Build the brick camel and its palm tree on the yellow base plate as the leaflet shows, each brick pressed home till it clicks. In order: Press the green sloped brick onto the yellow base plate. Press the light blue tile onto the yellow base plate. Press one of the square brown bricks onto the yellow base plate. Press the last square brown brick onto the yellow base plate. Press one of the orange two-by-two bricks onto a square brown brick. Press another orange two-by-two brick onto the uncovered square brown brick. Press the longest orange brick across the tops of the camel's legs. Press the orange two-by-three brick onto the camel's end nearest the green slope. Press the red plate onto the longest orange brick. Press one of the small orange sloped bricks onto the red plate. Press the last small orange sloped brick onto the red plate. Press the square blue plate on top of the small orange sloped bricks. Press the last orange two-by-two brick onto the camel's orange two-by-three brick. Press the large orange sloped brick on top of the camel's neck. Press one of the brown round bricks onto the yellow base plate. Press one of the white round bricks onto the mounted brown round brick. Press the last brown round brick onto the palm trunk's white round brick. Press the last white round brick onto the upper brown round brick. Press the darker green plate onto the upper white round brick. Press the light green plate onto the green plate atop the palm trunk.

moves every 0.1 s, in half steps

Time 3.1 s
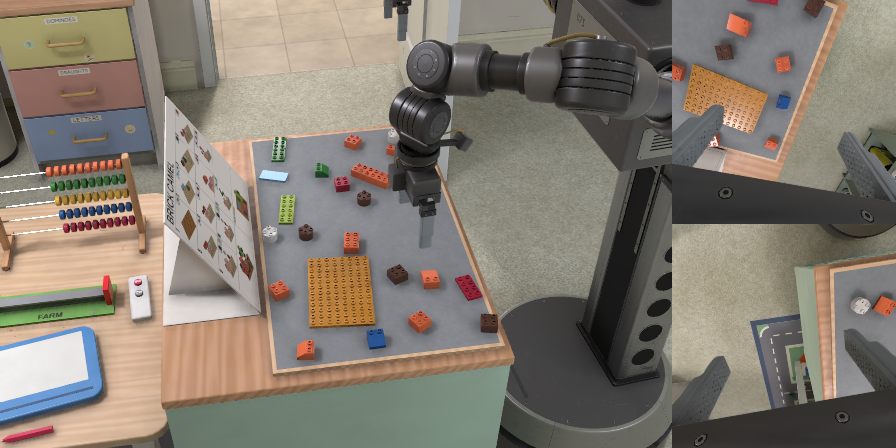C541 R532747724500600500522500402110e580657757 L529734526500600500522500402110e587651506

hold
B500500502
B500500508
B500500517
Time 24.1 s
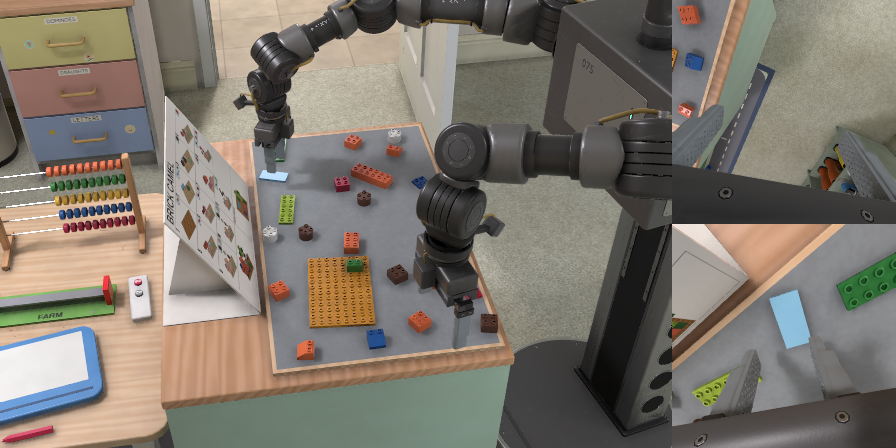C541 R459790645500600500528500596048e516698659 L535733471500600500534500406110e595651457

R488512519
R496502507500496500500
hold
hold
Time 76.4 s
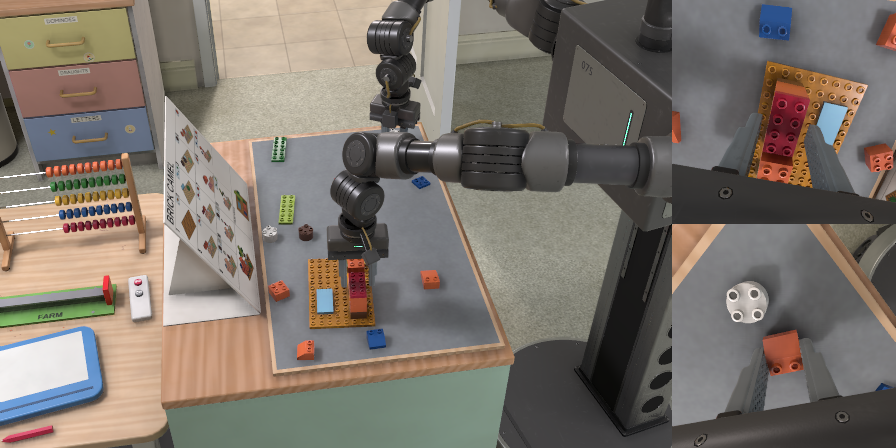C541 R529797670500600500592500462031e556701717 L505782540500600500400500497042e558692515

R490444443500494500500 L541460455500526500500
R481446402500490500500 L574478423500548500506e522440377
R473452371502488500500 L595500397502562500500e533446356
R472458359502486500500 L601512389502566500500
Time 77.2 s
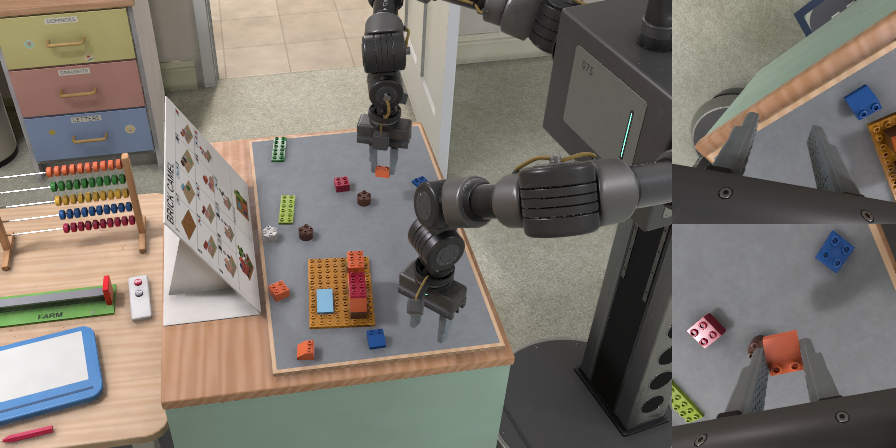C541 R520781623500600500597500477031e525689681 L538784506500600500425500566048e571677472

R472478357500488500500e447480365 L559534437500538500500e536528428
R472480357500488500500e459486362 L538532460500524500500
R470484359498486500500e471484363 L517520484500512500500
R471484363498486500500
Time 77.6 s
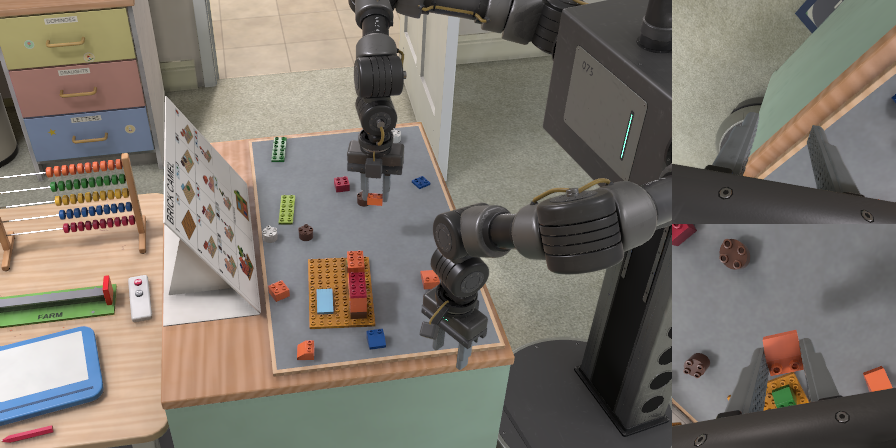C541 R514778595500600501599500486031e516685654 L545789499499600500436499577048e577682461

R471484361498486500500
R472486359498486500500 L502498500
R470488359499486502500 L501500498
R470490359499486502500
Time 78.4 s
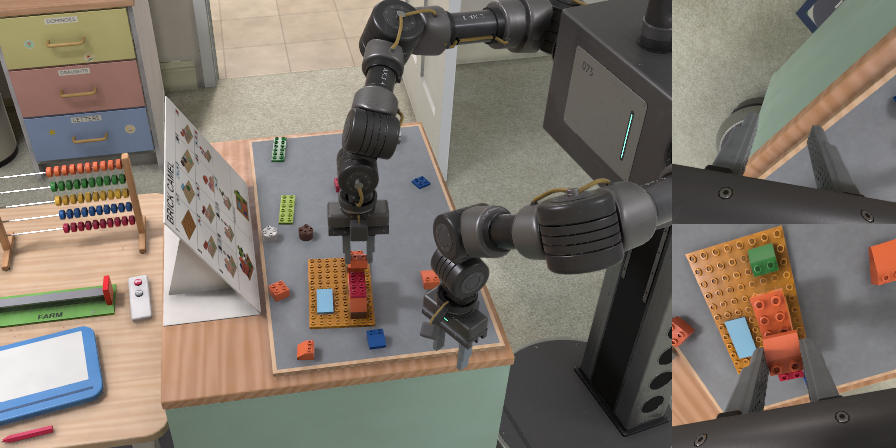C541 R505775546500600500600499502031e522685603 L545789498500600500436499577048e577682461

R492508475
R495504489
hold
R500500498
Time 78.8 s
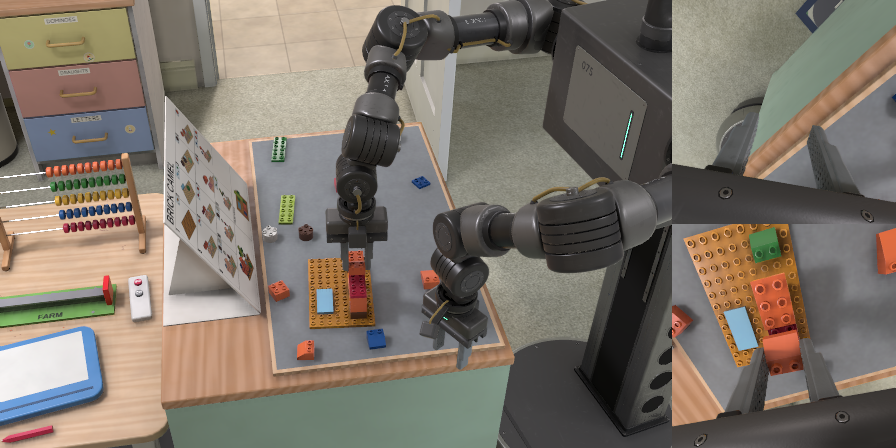C541 R504776544500600500600500503031e523686599 L545789499500600500436500577048e577682461

hold
hold
hold
R500514502
R500524502
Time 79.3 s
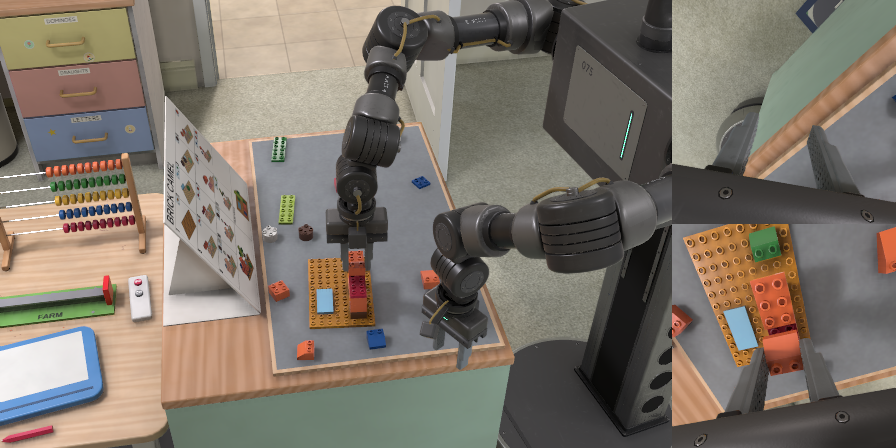C541 R504777544500600500600500503031e523687599 L545789499500600500436500577048e577682461

R500526502
R500518502
R500512502
R500510502
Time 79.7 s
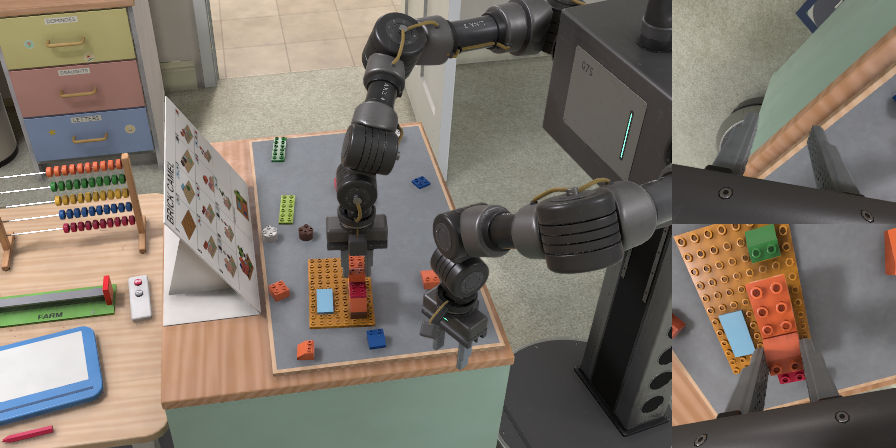C541 R504781544500600500600500503031e523690598 L545789499500600500436500577048e577682461

R500510500
R500512500
R500512500
R500512500
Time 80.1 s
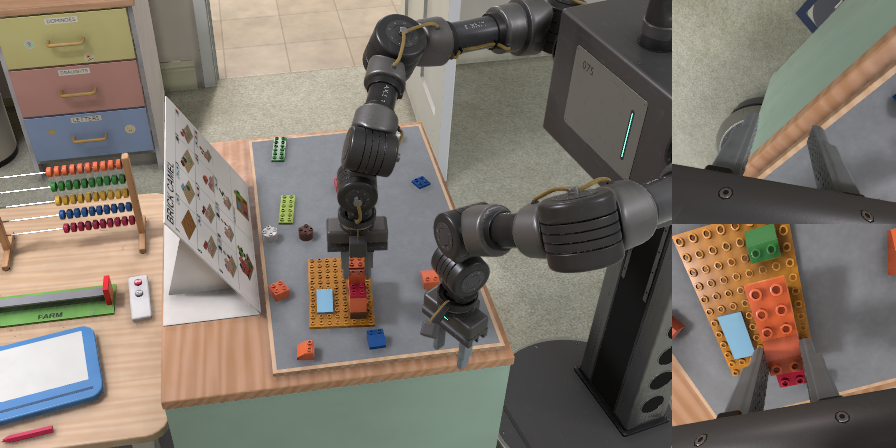C541 R504782544499600500600501503031e523691598 L545789499500600500436500577048e577682461

R500510500
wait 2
R500506500
R500502500
R500500500
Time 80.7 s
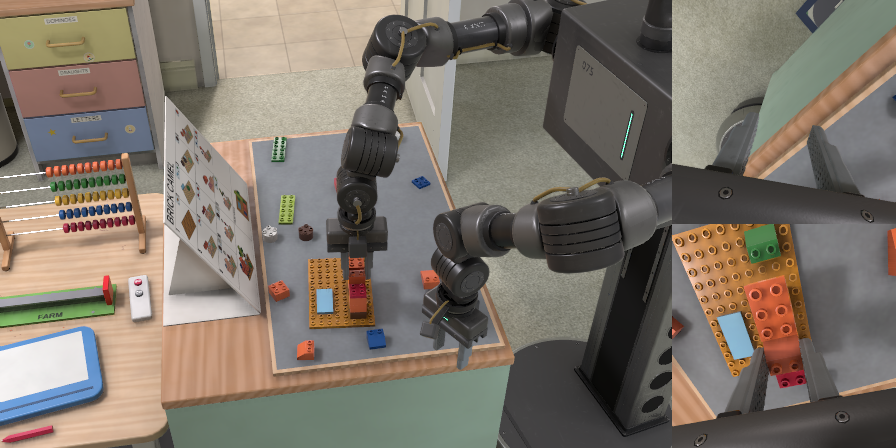C541 R504782544500600500600500503031e523691598 L545789499500600500436500577048e577682461

R500498500500500500511
hold
hold
hold
R500496500
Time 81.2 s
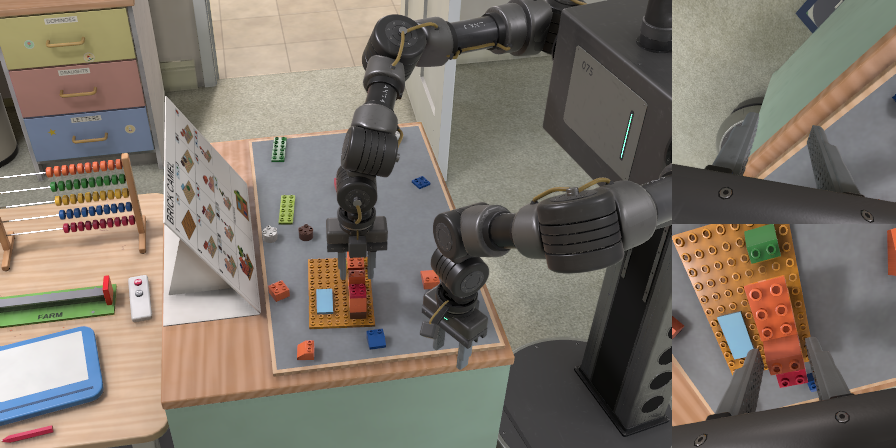C541 R504782544500600500600500503042e523691598 L545789499500600500436500577048e577682461

R500476500
R497454505500494500500
R480452529500466500500
R463466558500432500506
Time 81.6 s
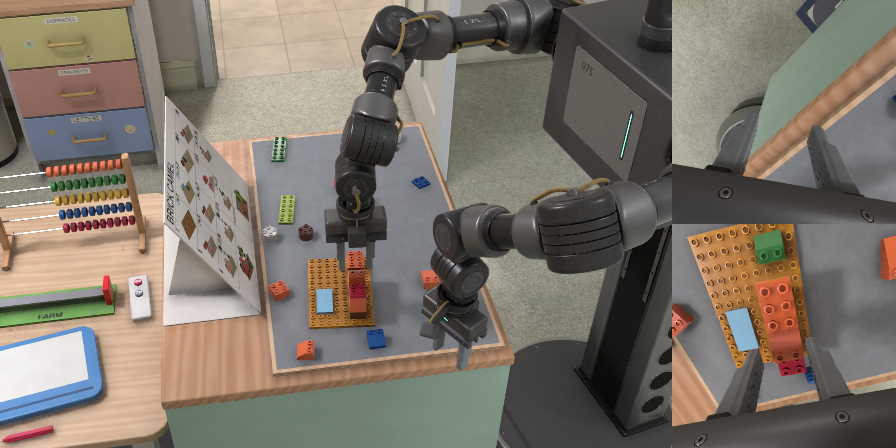C541 R503775546499600500599501511042e522686601 L545789498500600500436499577048e577682461

R447486581500408498500e485460557
R441502588500400498500
R439512589500398500500
R443520588500398502500e483504558
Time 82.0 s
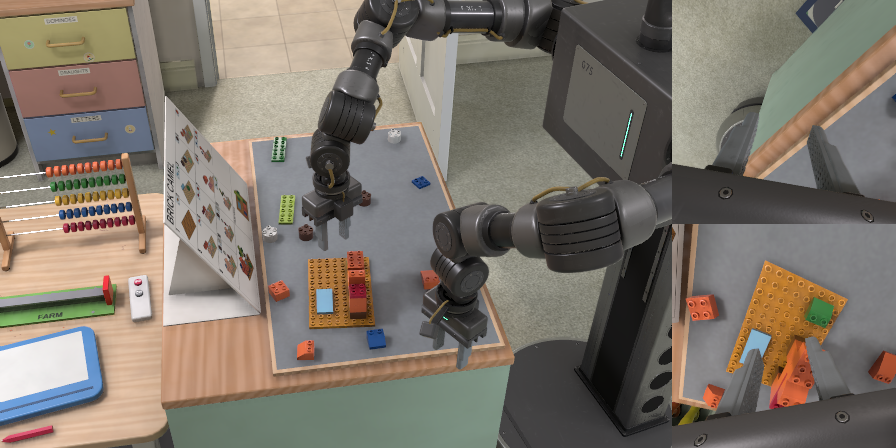C541 R492775562500600500572500569042e519680612 L545789499500600500436500577048e577682461

R443526588500398500500e481522558
R443534588500398500500e481534558
R445540581500406500500e483542551
R453546571500418502500e487544540
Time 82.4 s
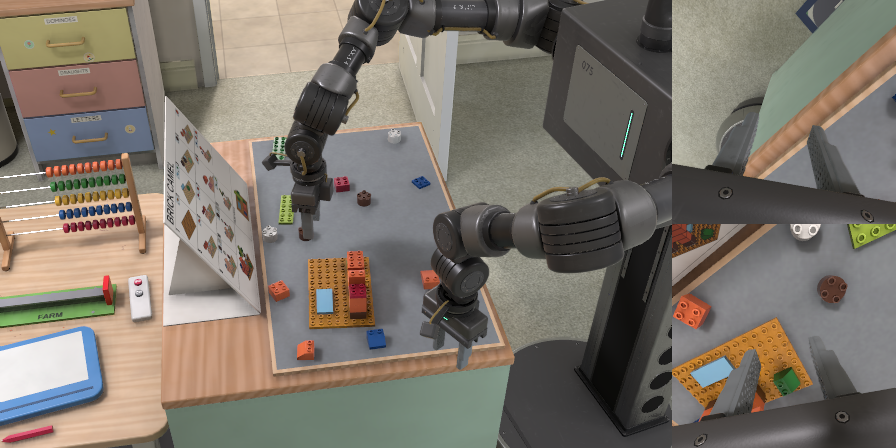C541 R481781579500600500513500599048e516685623 L545789499500600500436500577048e577682461

R468546549500442502500e491546523
R484542527500466500500
R494524510500486500500
hold
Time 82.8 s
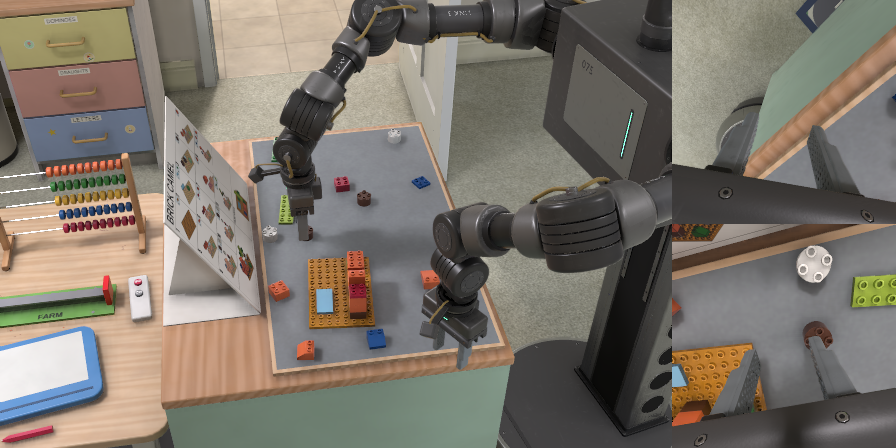C541 R476789586501600500485500599048e515692627 L545789499500600500436500577048e577682461

R500500500
hold
hold
B500500497
B500500489
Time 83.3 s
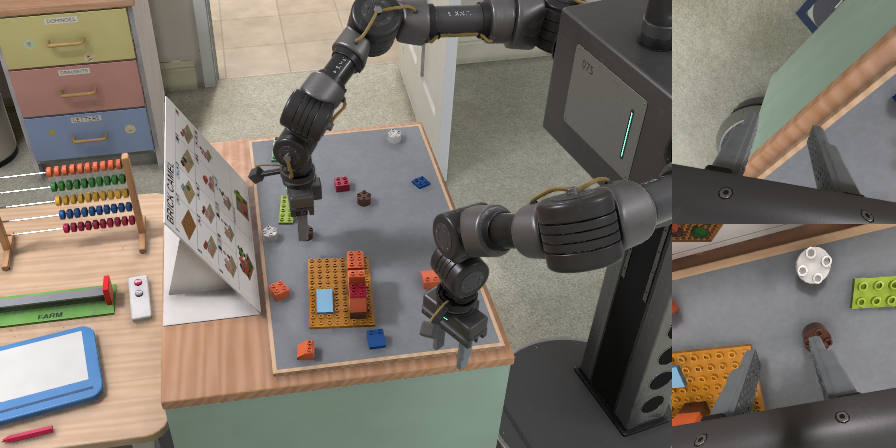C541 R476789586500600500485500599048e515692627 L545789499500600500436500577048e576682461

B500500476
L499498502 B500500463
R499500506 B500500451
L497498505 B500500442
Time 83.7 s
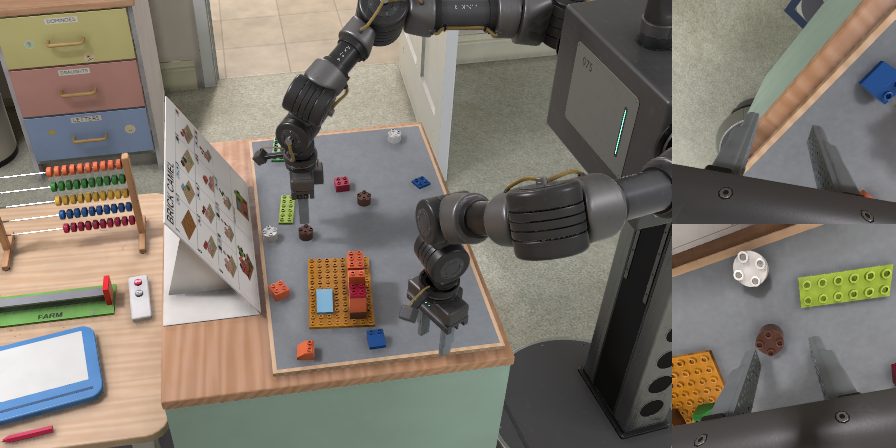C541 R477789603500600500495500600048e520692640 L537789509500600500444499583048e565682469

R501500504 B500500434
L500500502 B500500429
B500500424
R500500502 B500500422
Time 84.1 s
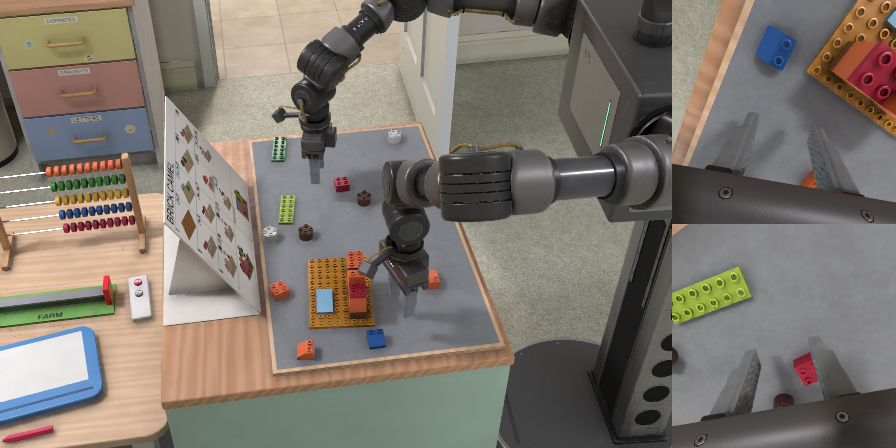C541 R485789638500600500516500599048e534692665 L524789534500600500463500593048e543682489

B500500422
B500500425
B500500429
B500500436
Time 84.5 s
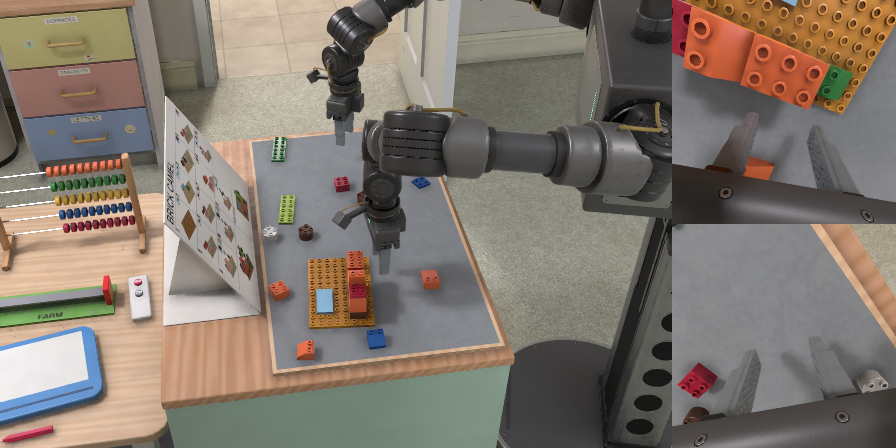C541 R502789673500600500538500593048e556692689 L516789563500600500485500599048e524682515

B500500445
B500500454
R499498496 B500500464
B500500477
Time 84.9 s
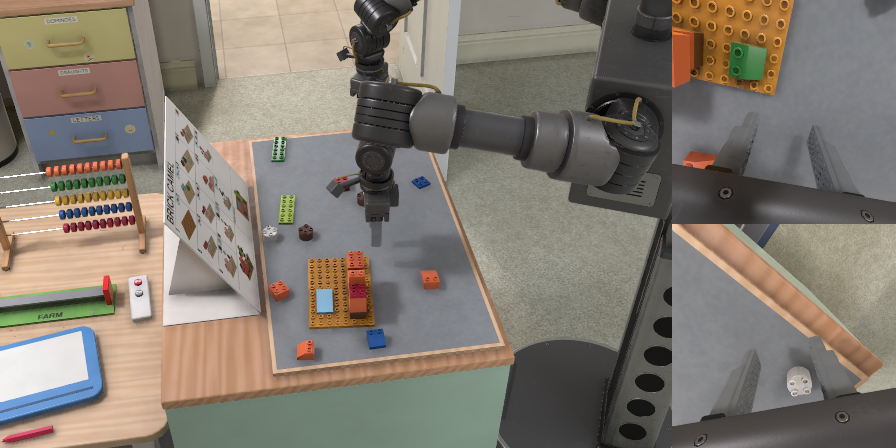C541 R516789693500600500550500586048e572692700 L515789582500600500499500600048e516682533

L501500496 B500500490
R497500495
hold
R500500498
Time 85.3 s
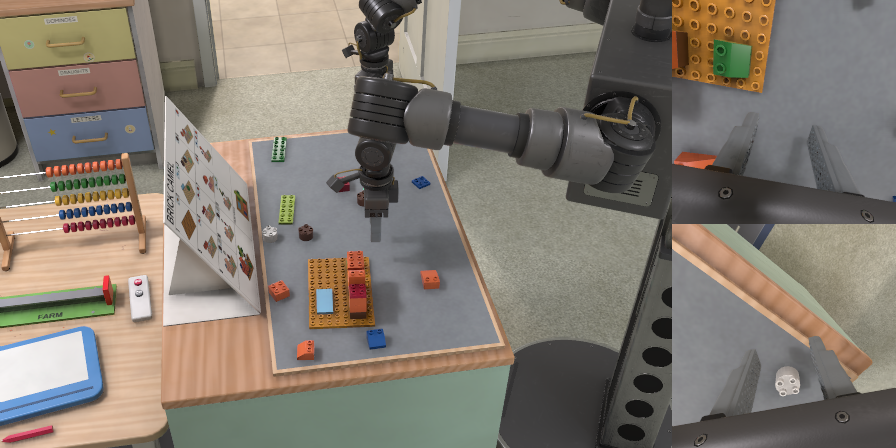C541 R518789694500600500552500585048e574692701 L515789584500600500501500600048e515682535

hold
hold
hold
hold
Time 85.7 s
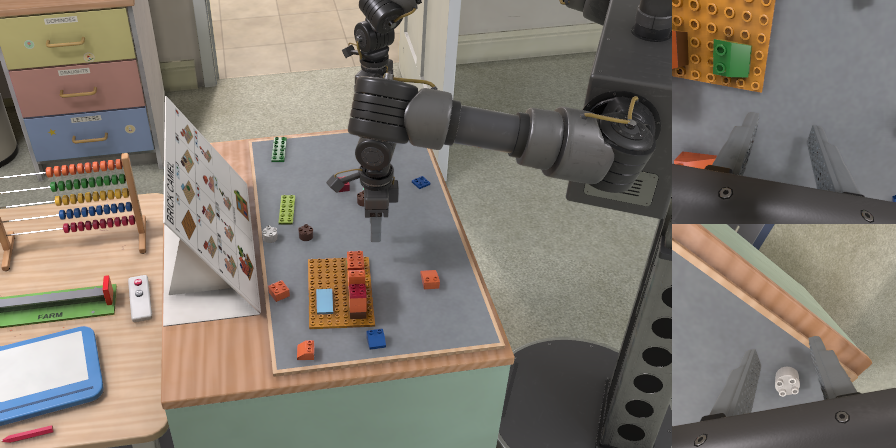C541 R518789695500600500552500586048e574692701 L515789584500600500500500600048e515682535

L477500491e496516484
L450498479e495520470
L415498463
L394496445
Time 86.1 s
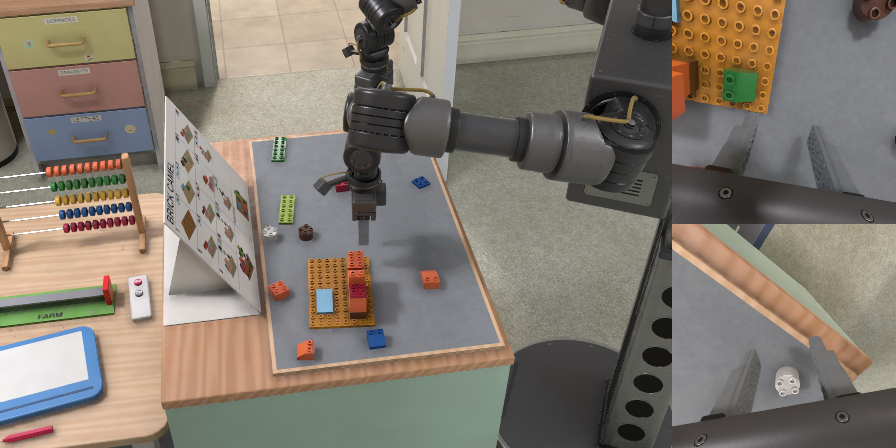C541 R518789695500600500552500586048e573692701 L506788580500600500500500600048e514684530

L386496429e498518449
L389496415e498528441
L404498400e501530434
L417498386
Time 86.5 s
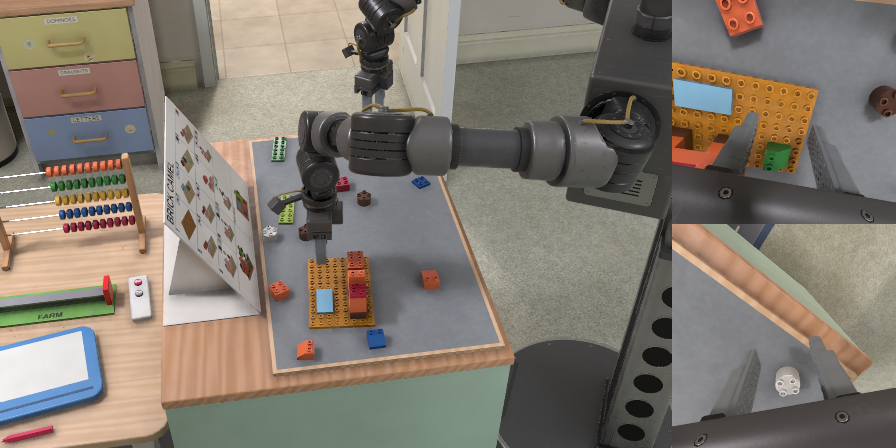C541 R518789694500600500552500586048e574692701 L485788564500600500500500600048e514688519

L439498373e510514422
L460498366e516512412
L483502360
L500506362
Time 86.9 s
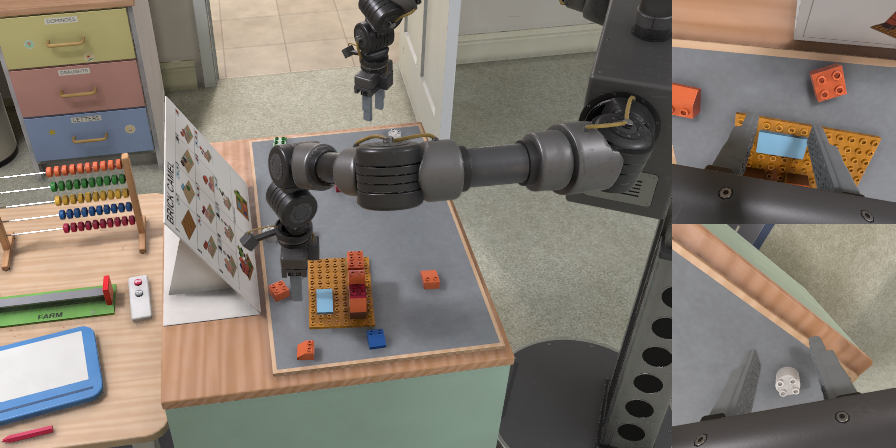C541 R518789694500600500552500586048e574692701 L476788538500600501500499600048e517691502

L514508371e535514399
L522508388
L523514416
L516514447
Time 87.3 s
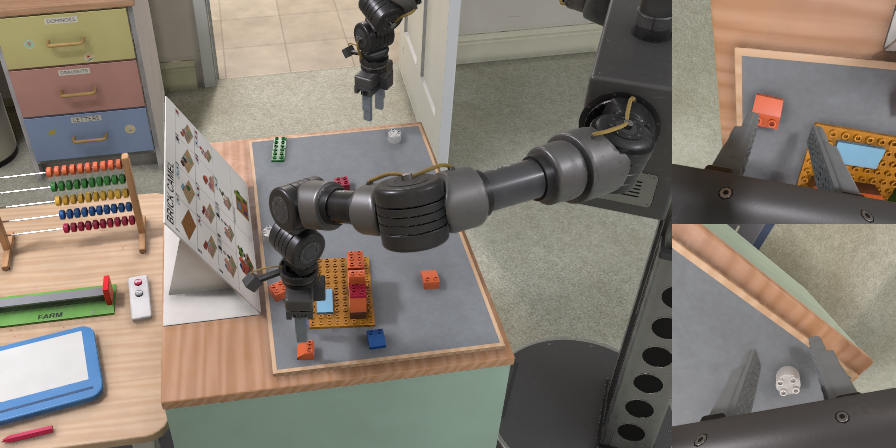C541 R518789694500600500552500586048e574692701 L479790516500600501500499600048e524693484

L508510473
hold
hold
hold
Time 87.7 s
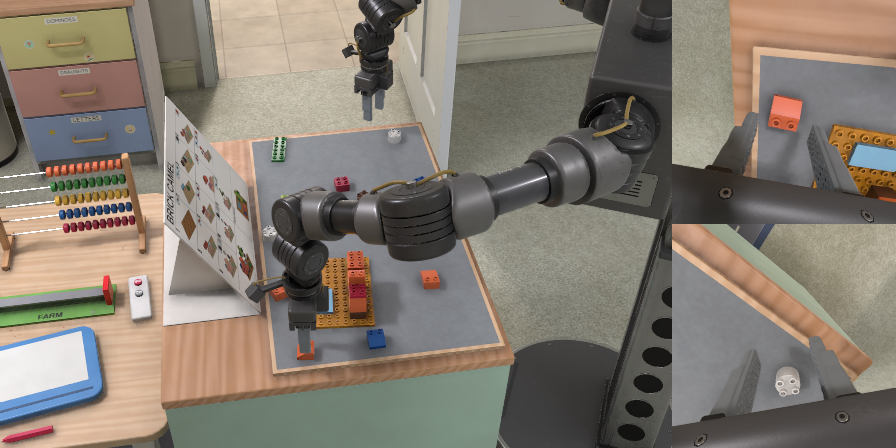C541 R518789694500600500552500586048e574692701 L480791512500600500501500600048e525694481

hold
L500518502
L500536502498502499500
L500544502
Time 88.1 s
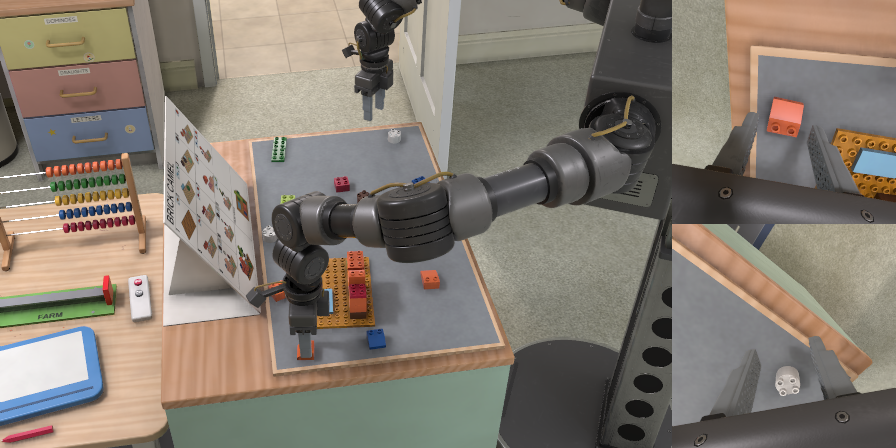C541 R518789694500600500552500586048e574692701 L480796512501600499501501600048e525695482

L498538500
L500526500
L502512500500500502460
L500504502500500502460
